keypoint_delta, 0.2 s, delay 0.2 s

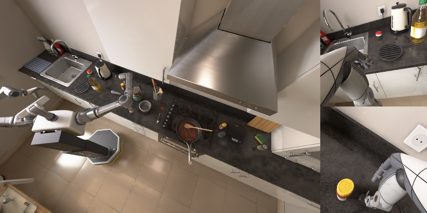R -392 1217 955, -20 97 -10, 34 17 93, 23, tips 14 24 134, 16 78 136, 7 47 80, -11 43 71. L -1201 1113 696, 30 95 -5, -13 -1 -99, 104, tips 9 10 133, 25 -113 135, 7 -112 136, -11 -113 131. Base. Camera 1338, 2 89 46, 100 -2 0

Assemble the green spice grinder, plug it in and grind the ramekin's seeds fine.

R493530492508505507509501507t500500500i500500500m500500500r500500500 L500500500500500500500500500i500500500m500500500r500500500 B500500500
